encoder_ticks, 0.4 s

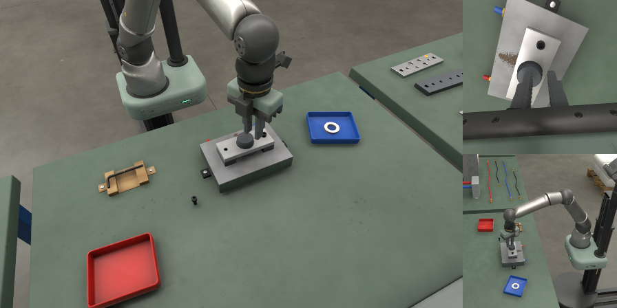R joints -30 31 -18 77 9 74 75, 588 180 976, 0 0 -100, 90 44 0, 21. Torso joints 406. Camera 990 -27 1443, -59 22 -77, 39 92 -4
1706,2396,1842,2926,2154,2885,2905,21,406

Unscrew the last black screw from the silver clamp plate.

1620,2415,1776,2947,2199,2860,3299,21,406
